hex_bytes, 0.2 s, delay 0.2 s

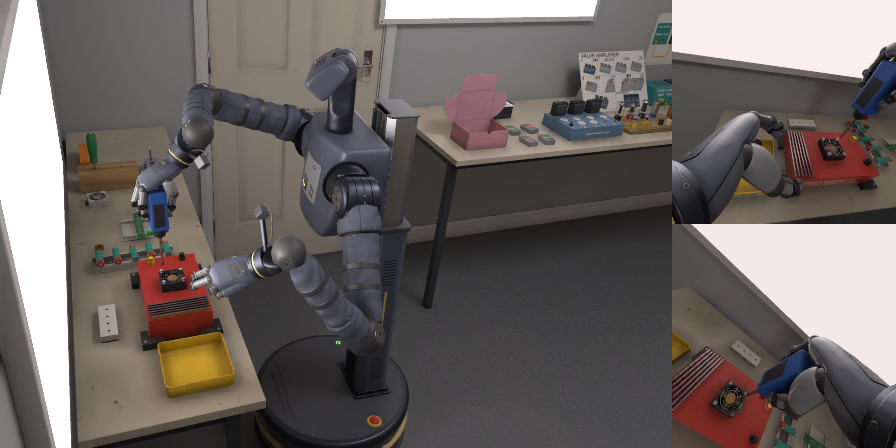R -374 772 1310, -5 100 1, -89 -4 -44, 36, tips 16 17 124, 21 67 126, 4 67 126, -12 55 120, -28 60 109. L -213 843 1165, -38 69 61, 85 -1 53, 74, tips 15 -2 124, 24 -91 126, 6 -91 125, -10 -40 67, -22 -39 60. Camera 1041, 4 51 86, 100 -7 0

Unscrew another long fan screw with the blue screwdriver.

81471F821800800800CAA8008008008008008008008008007FE80E8028008008008008018008008008003AB800800800800800800800800800800800800800800800
